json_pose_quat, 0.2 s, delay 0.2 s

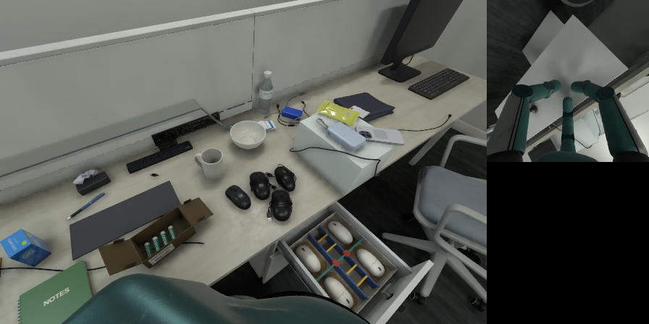R 347 -250 634, 21 79 -57, -11 60 79, 23, tips 0 -22 152, 13 8 153, -19 11 152. Base. Head 41 49. Camera 89 51 1390, 49 43 -76, 66 -75 0
{"arm": {"position": [0.347, -0.250, 0.634], "rotation": [0.120, 0.000, 0.887, 0.446], "gripper": 0.023, "thumb": [0.000, -0.022, 0.152], "index": [0.013, 0.008, 0.153], "middle": [-0.019, 0.011, 0.152]}, "base": [0.000, 0.000, 0.000], "head": [0.718, 0.858]}

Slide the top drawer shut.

{"arm": {"position": [0.352, -0.232, 0.635], "gripper": 0.010, "thumb": [0.000, -0.016, 0.152], "index": [0.007, 0.004, 0.152], "middle": [-0.013, 0.008, 0.152]}}
